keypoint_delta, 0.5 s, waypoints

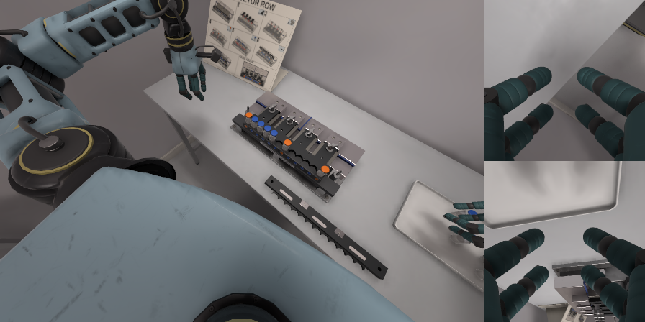R 556 435 50, -27 88 39, -82 0 -57, 30, tips 18 -24 131, 19 23 131, -19 23 131, -19 -22 131. L -142 355 414, 0 100 0, -7 0 -100, 20, tips 19 18 131, 19 -18 131, -19 -18 131, -19 18 131. Base. Camera 550, 0 90 44, 100 0 0

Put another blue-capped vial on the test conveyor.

R598523439510501502500501500t500500500i500500500m500500500r500500500 L500500500501500504501500495i500500501m500500500r500500500 B500500500
